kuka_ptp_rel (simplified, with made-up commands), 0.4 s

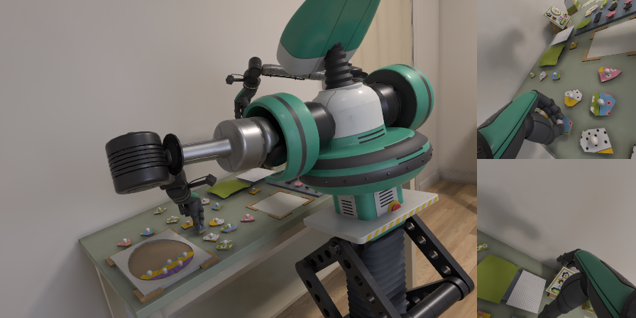R joints 105 25 -78 83 -115 86 -124, 604 -47 1122, 0 0 -100, 100 0 0, 96, tips 15 -12 123, 21 106 124, 4 106 125, -13 107 122, -28 104 102. L joints 48 103 -65 130 85 -30 -4, 376 317 882, 0 0 -100, -84 54 0, 6, tips 15 -37 124, 24 -57 125, 6 -57 126, -10 -41 62, -22 -40 56. Torso joints 255. Base. Camera -553 618 1354, 85 -44 -28, -50 -85 -17

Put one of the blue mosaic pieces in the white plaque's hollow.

R: PTP_REL {A1 -0.01, A2 -0.06, A3 -0.01, A4 -0.11, A5 -0.01, A6 -0.03, A7 -0.04}
L: PTP_REL {A1 6.17, A2 0.75, A3 -0.80, A4 -7.87, A5 32.73, A6 -16.03, A7 -49.56}
L: GRIP(0.0)
